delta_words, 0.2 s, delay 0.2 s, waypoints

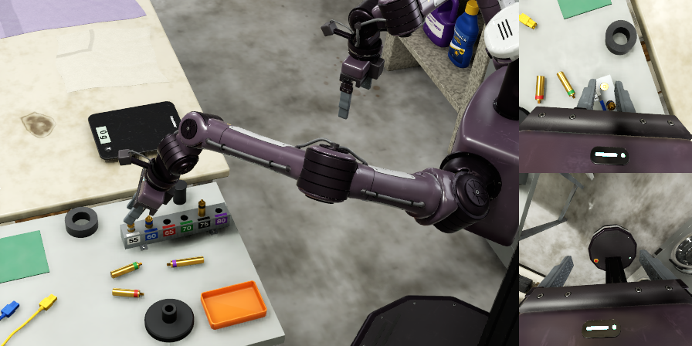R 281 1177 1464, 0 100 0, 49 0 87, 110. L -189 1358 1265, -48 88 3, 7 0 100, 30. Camera 1450, 4 70 72, 100 -6 0

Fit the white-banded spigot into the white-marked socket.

R up 1 tipaway 0 L right 27 up 54 near 5 tipaway 0
